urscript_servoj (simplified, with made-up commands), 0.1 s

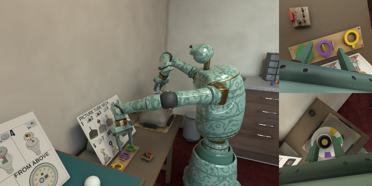R joints 132 18 -97 116 -133 136 97, 452 -108 278, 30 -42 -86, -82 -58 0, 34. L joints 109 33 -120 55 133 -107 10, 608 384 76, -24 26 -93, 70 71 2, 65. Torso joints 199. Base. Camera 431 1243 665, 11 -95 -30, -99 -12 0
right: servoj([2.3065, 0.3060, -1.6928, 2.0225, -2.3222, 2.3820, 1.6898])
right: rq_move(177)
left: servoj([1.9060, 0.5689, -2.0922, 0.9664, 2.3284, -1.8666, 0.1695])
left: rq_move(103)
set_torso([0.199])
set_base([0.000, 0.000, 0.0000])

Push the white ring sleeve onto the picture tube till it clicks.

right: servoj([2.2549, 0.3025, -1.7103, 2.0485, -2.3554, 2.3597, 1.7418])
right: rq_move(199)
left: servoj([1.9066, 0.5694, -2.0923, 0.9677, 2.3284, -1.8667, 0.1701])
set_base([0.000, 0.000, -0.0001])
